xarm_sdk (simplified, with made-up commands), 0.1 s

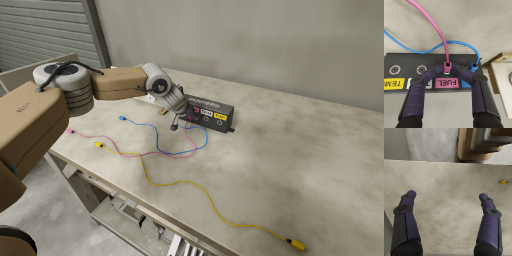R 337 -382 218, 0 0 -100, 0 100 0, 126, tips 0 -74 146, 0 74 147. L 646 346 56, 66 7 -75, -11 99 0, 9, tips 0 12 145, 0 -14 146. Base. Head 28 38. Camera 95 41 493, 69 37 -62, 47 -88 0
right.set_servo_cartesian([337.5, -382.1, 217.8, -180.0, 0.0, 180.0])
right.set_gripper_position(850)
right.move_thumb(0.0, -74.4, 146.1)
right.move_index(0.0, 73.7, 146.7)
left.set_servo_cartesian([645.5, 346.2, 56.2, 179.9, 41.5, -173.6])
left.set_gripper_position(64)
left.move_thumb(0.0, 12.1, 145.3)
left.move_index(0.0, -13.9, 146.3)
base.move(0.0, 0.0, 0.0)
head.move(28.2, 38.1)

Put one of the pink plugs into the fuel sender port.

right.set_servo_cartesian([337.1, -382.2, 217.9, -180.0, 0.0, 180.0])
right.move_index(0.0, 73.6, 146.8)
left.set_servo_cartesian([649.8, 346.5, 55.9, 179.9, 41.6, -173.7])
left.set_gripper_position(0)
left.move_thumb(0.0, -0.7, 139.8)
left.move_index(0.0, 9.1, 135.2)
